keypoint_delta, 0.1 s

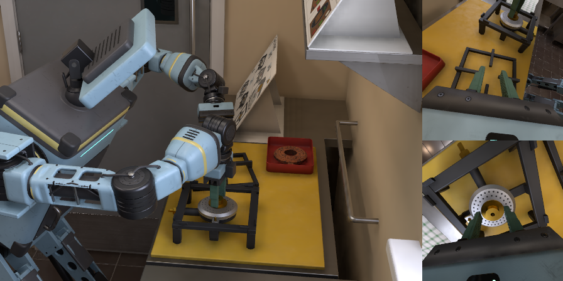R 28 956 1514, 1 100 1, 33 -1 94, 49. L 34 938 1823, 12 62 -78, -99 -1 -16, 34. Base. Camera 1057, 0 46 89, 100 -1 0

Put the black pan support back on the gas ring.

R500500501534500496466501502 L500500500 B500500500
